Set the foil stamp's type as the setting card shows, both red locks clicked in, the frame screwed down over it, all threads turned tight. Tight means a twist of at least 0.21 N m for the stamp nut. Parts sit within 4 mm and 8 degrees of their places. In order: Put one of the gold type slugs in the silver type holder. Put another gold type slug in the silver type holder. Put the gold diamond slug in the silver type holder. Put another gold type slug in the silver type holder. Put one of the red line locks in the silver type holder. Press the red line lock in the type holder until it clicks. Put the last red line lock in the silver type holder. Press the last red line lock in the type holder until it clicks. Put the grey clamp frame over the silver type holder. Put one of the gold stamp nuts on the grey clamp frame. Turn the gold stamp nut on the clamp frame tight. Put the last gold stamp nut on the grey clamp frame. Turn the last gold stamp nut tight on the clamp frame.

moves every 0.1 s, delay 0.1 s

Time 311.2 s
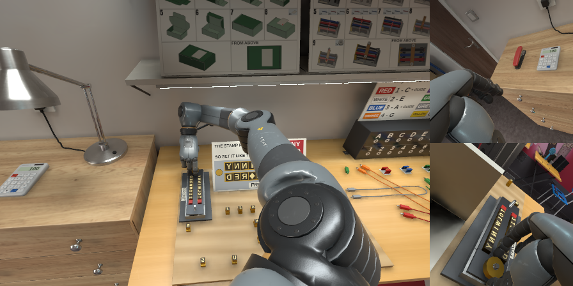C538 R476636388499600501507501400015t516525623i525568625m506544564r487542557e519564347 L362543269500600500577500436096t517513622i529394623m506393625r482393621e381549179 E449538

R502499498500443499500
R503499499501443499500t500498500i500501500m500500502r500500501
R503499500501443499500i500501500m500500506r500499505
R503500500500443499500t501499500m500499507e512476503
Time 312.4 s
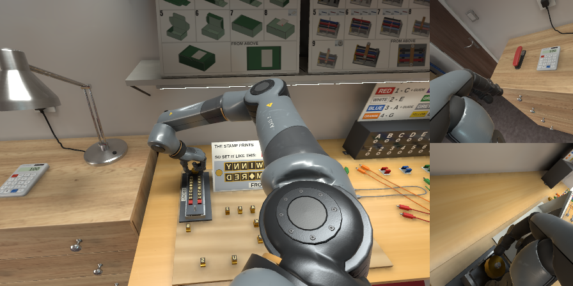C538 R477637387499600499591501541020t517521623i526572625m506543575r487540566e526546348 L362544269500600500577500436096t517513622i529394623m506393625r482393621e381550179 E449538

R501500500500500500500t500505500i500496500
hold
Rt500504500i500496500
Rt500503500i500496500
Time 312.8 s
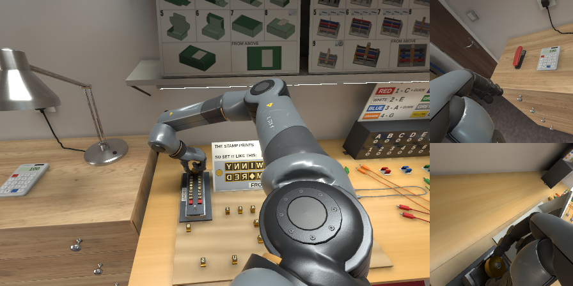C538 R477637387499600499591501541015t517525623i526569625m506543575r487540566e526546348 L362544269500600500577500436096t517513622i529394623m506393625r482393621e381550179 E449538

Rt500503500i500499500
Rt500503500i500501500
Rt500503500
Rt500501500i500496500
Rt500506498i499491498m500500498r500500498
Rt501510497i499487496m500500497r500500497
Rt501511497i499487496
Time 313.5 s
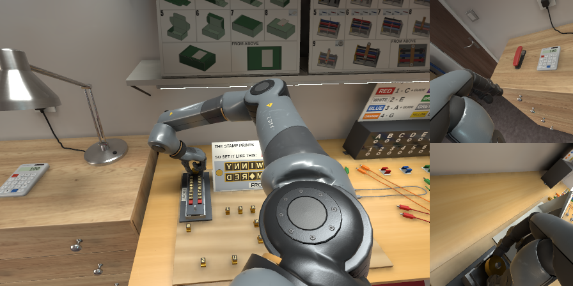C538 R477637387500600499591501541010t517529623i525567625m506543574r487540565e526546348 L362544269500600500577500436096t517513622i529394623m506393625r482393621e381550179 E449538

R499499500500503500500t502512497m500500497r500500497
R499499499500519500500m500500497r500500497
R498499499500537500500m500500497
R498500499500548500500m500500497r500500497
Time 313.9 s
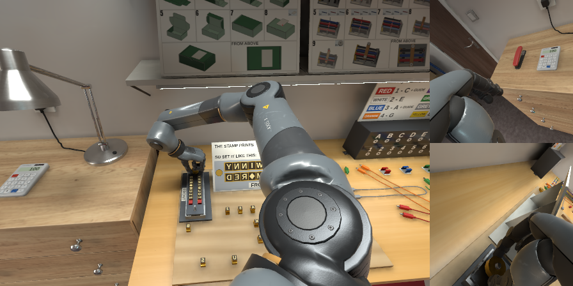C538 R477637387499600499598501522009t516529623i525566624m506544570r487540562e524548348 L362544269500600500577500436096t517513622i529394623m506393625r482393621e381550179 E449538

R498500499500553500500
R498499499500555500500m500500497r500501497
R498499500500556501500
R497499500500556501500m500500497
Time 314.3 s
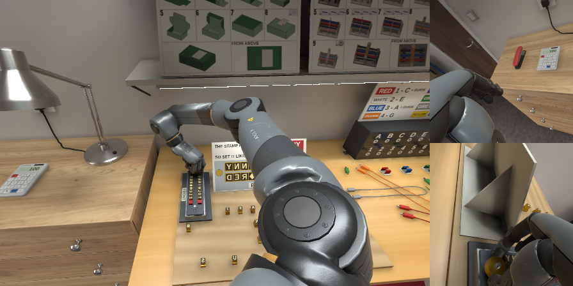C538 R476637387499600500583501444009t516529623i525566625m506544566r487541558e515557347 L362544269500600500577500436096t517513622i529394623m506393625r482393621e381550179 E449538

R498499500500556500500m500501498r500501499
R498500500500556500500
R498500501500555501500
R499500501501551501500
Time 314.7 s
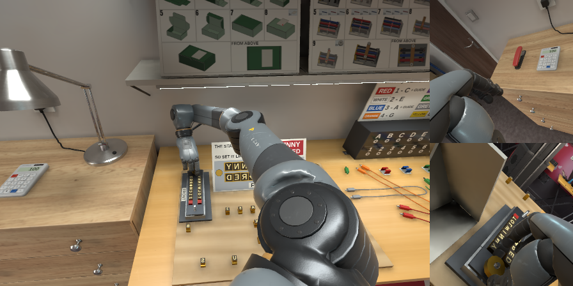C538 R476637388500600500511500401010t517529623i525566624m506544564r487542557e516564346 L362544269500600500577500436096t517513622i529394623m506393625r482393621e381550179 E449538

R500500500500544501500
R499499500500526501500
hold
R498500499500501500500t503510498i499492498m500501499r500501499
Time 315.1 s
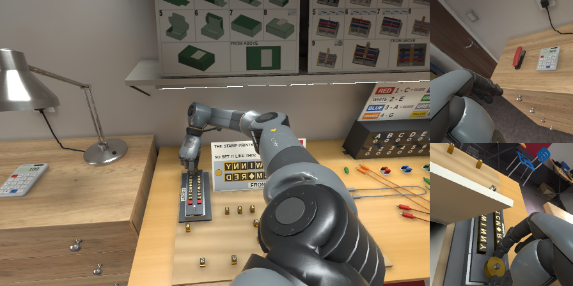C538 R476637389500600501460501408010t516528623i525565624m506545564r487542557e529565346 L362543269500600500577500436096t517513622i529394623m506393625r482393621e380550179 E449538

Rt502512497i499490497
Rt502513496
Rt501511497i499493498
R499500499500498500500t501503499i500498499
